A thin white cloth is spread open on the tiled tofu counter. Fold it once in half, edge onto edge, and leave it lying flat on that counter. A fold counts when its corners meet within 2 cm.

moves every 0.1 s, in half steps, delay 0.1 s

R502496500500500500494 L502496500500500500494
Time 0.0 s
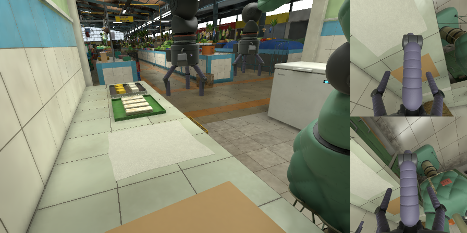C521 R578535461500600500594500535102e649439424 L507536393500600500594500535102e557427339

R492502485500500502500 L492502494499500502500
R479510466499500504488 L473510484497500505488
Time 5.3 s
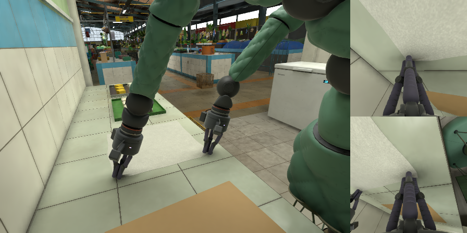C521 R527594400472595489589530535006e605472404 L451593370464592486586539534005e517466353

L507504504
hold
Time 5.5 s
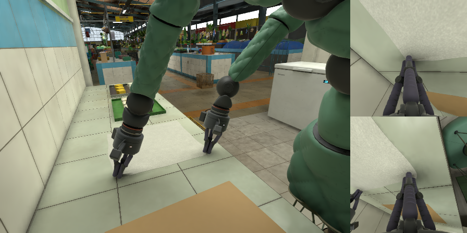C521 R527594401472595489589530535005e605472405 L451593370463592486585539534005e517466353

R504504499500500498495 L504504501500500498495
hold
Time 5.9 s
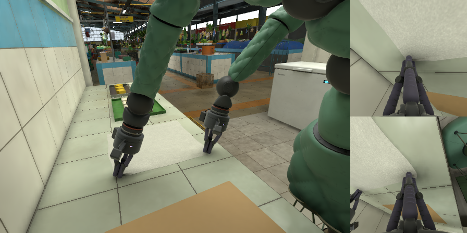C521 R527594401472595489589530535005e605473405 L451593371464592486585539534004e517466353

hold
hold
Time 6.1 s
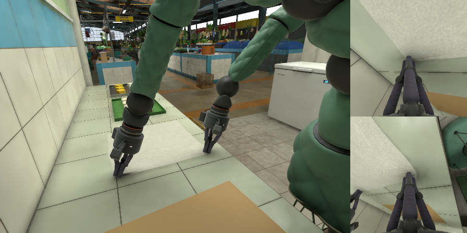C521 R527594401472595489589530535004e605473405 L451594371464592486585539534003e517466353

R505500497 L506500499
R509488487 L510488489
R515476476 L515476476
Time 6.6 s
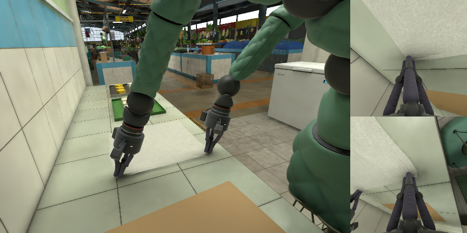C521 R528592399473596489589530535004e605471404 L452592368464592485586539534003e518464352

R531480433 L531478435
R532490428 L534490428
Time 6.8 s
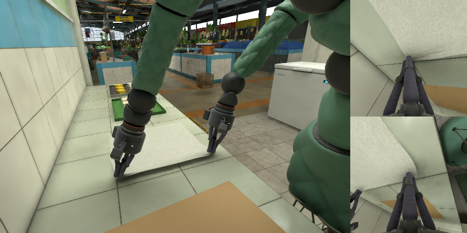C521 R531589392473596489589529535004e607466399 L455589362464592486586539534003e521460348

R533494426 L535496424
R533498426 L533498426
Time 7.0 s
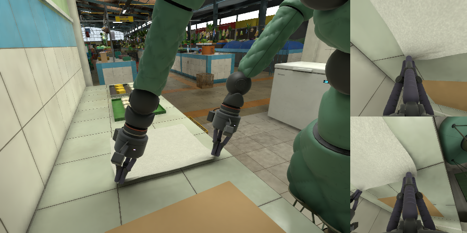C521 R533589385473596489589529535004e608464395 L458589355464592486586539534003e523458345

R529496435 L529496435
R523498451 L523498451
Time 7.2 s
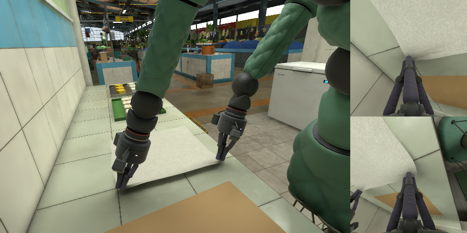C521 R536589379473596489589529535004e609463391 L461589349464592486586539534003e525457342

R514496472 L514496472
R507498488 L507498488
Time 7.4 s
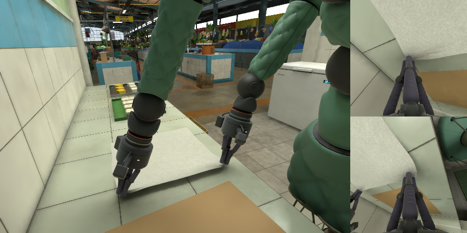C521 R537589376473596489589529535004e609462389 L462589346464592486586539534003e526457341

hold
hold
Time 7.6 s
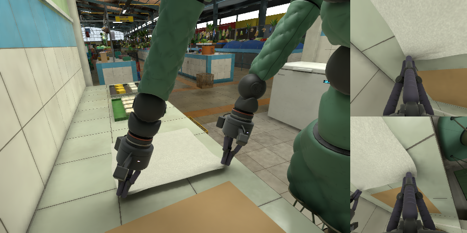C521 R538589375473596489589529535004e609462389 L462589345464592486586539534003e526457340

hold
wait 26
R494482518 L494480518
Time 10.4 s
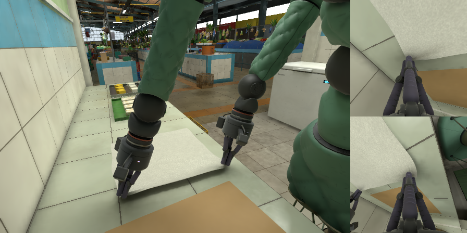C521 R538589375473596489589529535004e609462389 L462589345464592486586539534003e526457340

R487464540 L487462540
R478436561499500502500 L478436561
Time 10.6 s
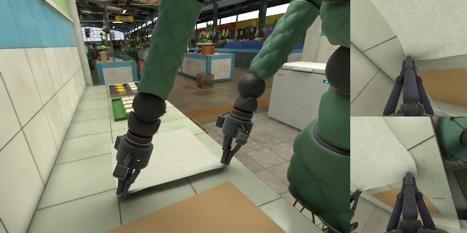C521 R536587378473596489589529535004e610461391 L461586348464592486586539534003e526455341

R474418572499500504500 L474418572
R473406577499500504500 L473408575
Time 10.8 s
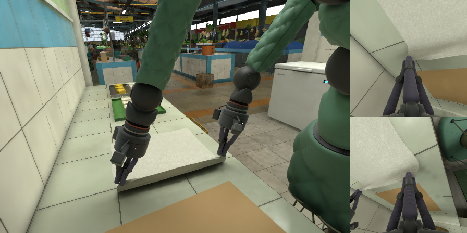C521 R535582383472595488589530535004e611460392 L459582353464592485586539534003e526454342

R471406577499500506500 L472406579
R470410581498500507500 L470410581
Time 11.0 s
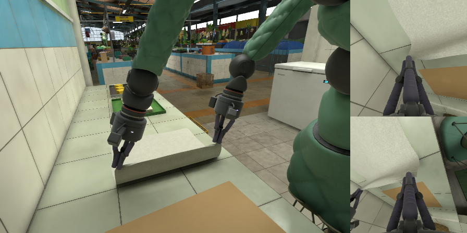C521 R532574390470595488588532535004e614457396 L456574360464592485586539534003e528450345

R468418588498500507500 L468416588
R466430595496500507500 L464430595
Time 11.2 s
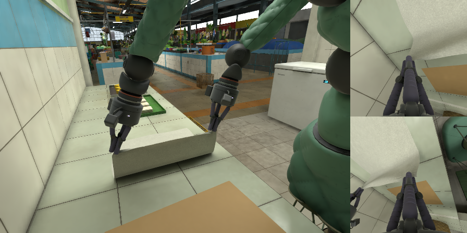C521 R528564399468594487587535535004e617453402 L453564369464592485586539534003e530446348

R461446602498500509500 L461446602
R461470608496500509500 L458470607
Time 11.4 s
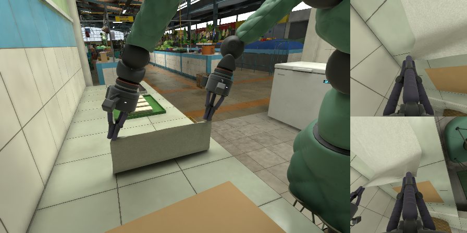C521 R525559408466593486586537534004e618454407 L449559378464592485586539534003e529447352

R459496611497500511500 L459494609
R460524607497500511500 L460524607
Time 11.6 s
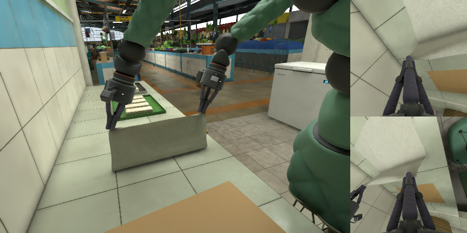C521 R521558418463592484585540534004e617457412 L445558388465592485586538534003e526450357

R463546602498500511500 L461546602
R465564593498500509500 L466564595
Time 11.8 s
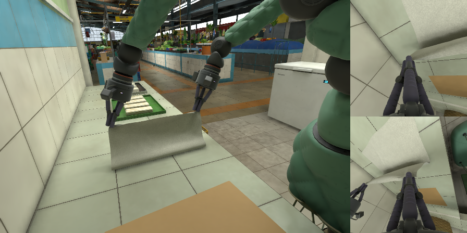C521 R517562428460590483584543534004e615463418 L441562398465592485586538534003e522457363

R468576588498502509500 L468574588
R470584581498502509500 L470582581
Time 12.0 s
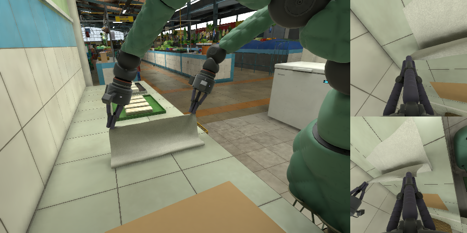C521 R514569436459589482583545533004e612471422 L438569406465592485586538534003e518464369

R473588577 L471586577
R475584568499500506500 L475582568
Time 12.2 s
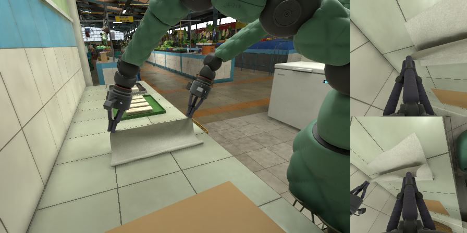C521 R511577443457588482582547533004e610480426 L435577413465592485586538534003e515473375

R479576559 L477574559
R484560545 L484560545
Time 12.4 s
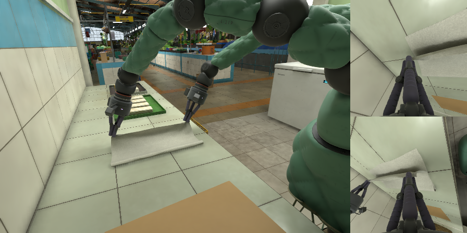C521 R509584449456588481581548533004e608489429 L433584419465592485586538534003e513482380

R489544531 L490544533
R496524517 L494522518
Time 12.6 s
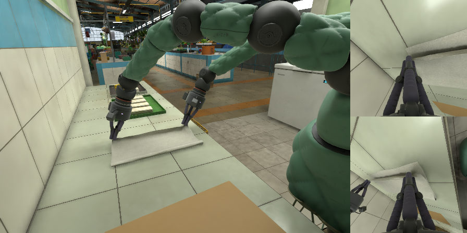C521 R507589453455588481581548533004e606496430 L432589423464592485586538534003e512488383

hold
L502498500
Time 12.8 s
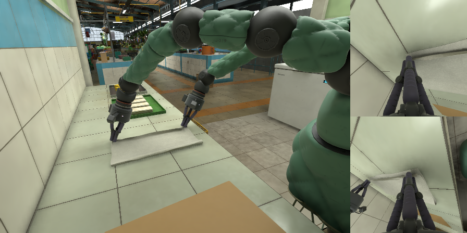C521 R507591454455588482581548533004e606498431 L431591424464592486586539534003e512490384

hold
hold
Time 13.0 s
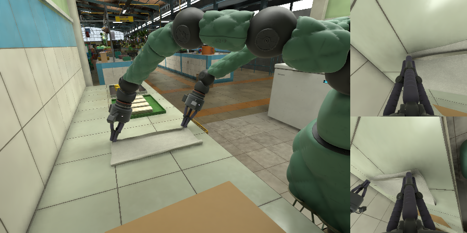C521 R507591454455588482581548533004e606498431 L431591424464592486586539534003e512490384

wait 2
R504496499500500500524 L504496499500500502525
hold
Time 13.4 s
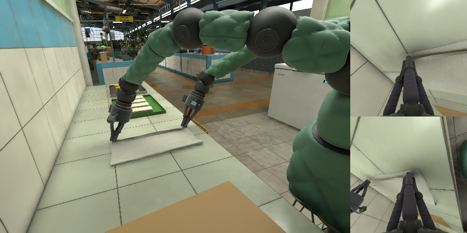C521 R507591454455588482581548533004e606498431 L431591424464592486586539534003e512490384

hold
L501494498500500500500
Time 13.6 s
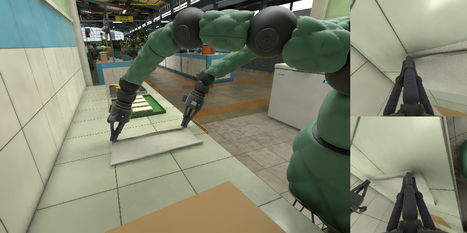C521 R507591454455588482581548533004e606498431 L431591424464592486585539534003e512490384

hold
hold
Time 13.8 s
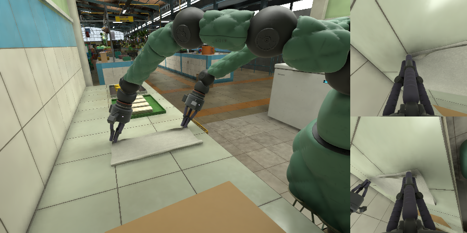C521 R507591454455588482581548533010e606498431 L431591424464592486585539534014e512490384

hold
hold
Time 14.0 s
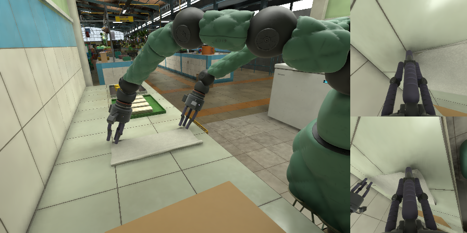C521 R507591454455588482581548533028e606498431 L431591424464592486586539534029e512490384

R504492499500500500508 L504492499500500500508
R506476501 L508476500
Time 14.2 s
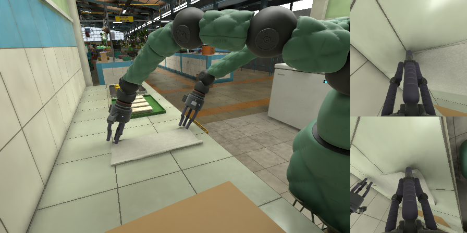C521 R507591454455588482581548533030e606498431 L431591424464592486586539534029e512490384

R511456502500500500515 L511456502500500500522
R517432504 L515430504
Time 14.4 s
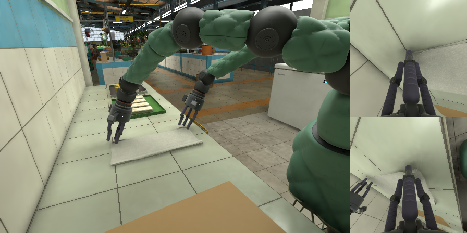C521 R507589454455588482581548533038e607495431 L431589424464592486586539534029e513487384

R524416504500500500519 L519414503500500500534
R524410506 L520406505
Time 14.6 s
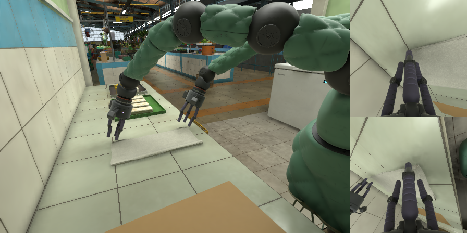C521 R509583454455588482581548533052e609489431 L432583424464592486586539534029e514482383

R524414506500500500509 L519412503500500500537
R517434504 L515432503
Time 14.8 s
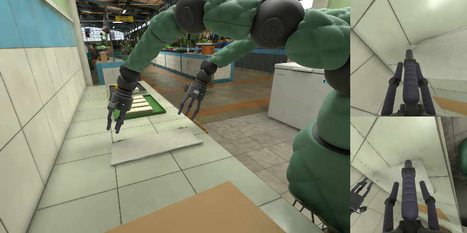C521 R511575455455588482581548533064e611483431 L434575425464592486586539534047e516476382

R513454503 L511454502
R508476500 L506476501
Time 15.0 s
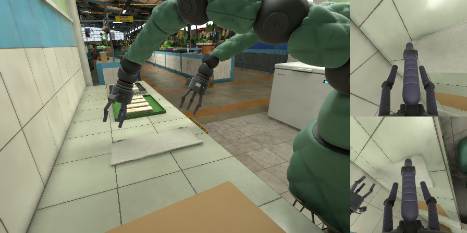C521 R512570456455587482581548533066e612481431 L435570425463592486585539534066e517474381

hold
hold
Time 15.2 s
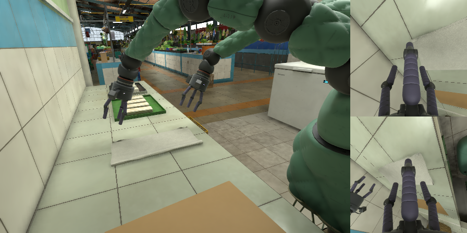C521 R513568456455588482581548533066e613479431 L435568425464592486586539534066e517473381

L504494499
hold
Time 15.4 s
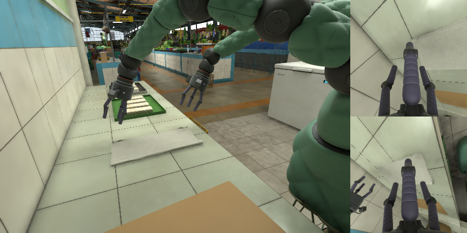C521 R513568456455588482581548533066e613479431 L435567425464592486586539534066e517473381

hold
hold
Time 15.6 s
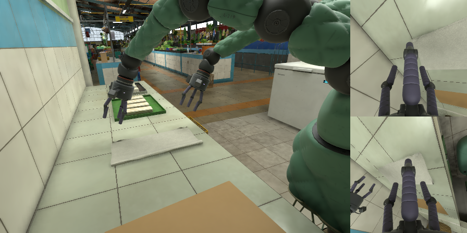C521 R513568456455588482581548533066e613479431 L436567425464592486586539534066e517473381

hold
hold
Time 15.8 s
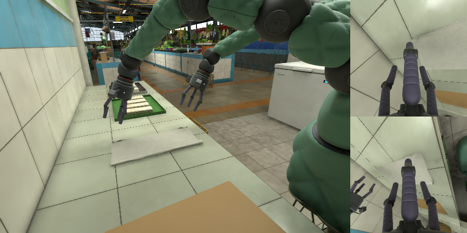C521 R513568456455588482581548533066e613479431 L436567425464592486586539534066e517473381

hold
hold
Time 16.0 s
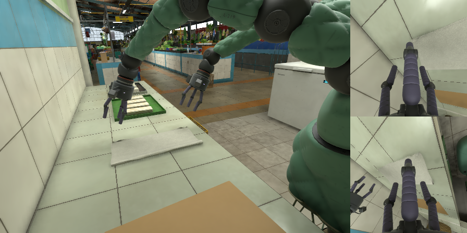C521 R513568456455588482581548533066e613479431 L436567425464592486586539534066e517473381

hold
hold
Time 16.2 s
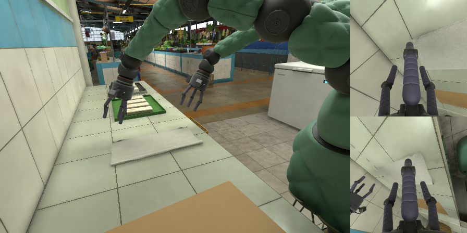C521 R513568456455588482581548533066e613479431 L436567425464592486586539534066e517473381

done
